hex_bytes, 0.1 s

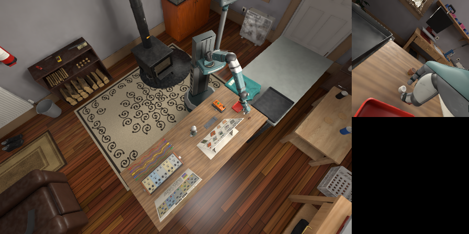R 619 1512 740, 0 100 0, 48 0 -87, 15, tips 15 26 124, 15 68 125, 6 43 74. Base. Camera 1551, -7 90 42, 100 7 0

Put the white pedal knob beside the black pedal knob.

7FF80882E800800800D9E800800800800800800800800800800800800
